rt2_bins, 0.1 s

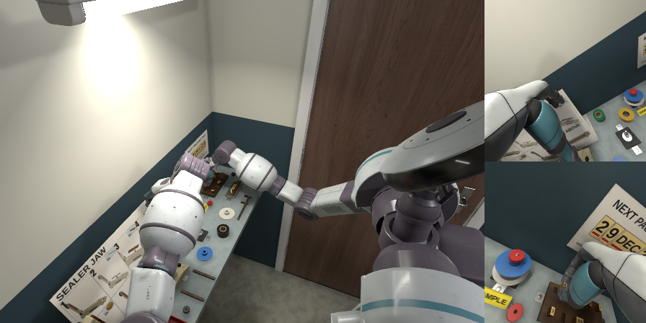R 761 -487 930, 2 -1 -100, 99 -14 2, 0, tips 21 42 153, 24 71 155, 9 54 84. L 687 -95 1151, 0 0 -100, -100 0 0, 119, tips 21 13 152, 30 -130 154, 6 -130 154. Base. Camera 224 475 1884, 26 -75 -60, -94 -34 1

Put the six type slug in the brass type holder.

0 116 120 131 128 128 128 255 128 128 128 128 128 128 128 128 126 128 128 128 128 128 128 0 128 128 128 128 128 128 128 128 128 128 128 128
